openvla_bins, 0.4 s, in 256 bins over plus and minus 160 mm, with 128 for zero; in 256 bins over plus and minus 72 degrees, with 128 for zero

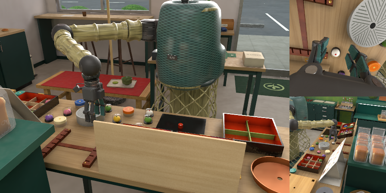R -219 83 1106, 1 90 43, 40 -40 83, 62. Base. Camera 1460, -1 -91 -42

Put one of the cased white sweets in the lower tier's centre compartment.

164 143 119 128 119 124 140 128 128 128
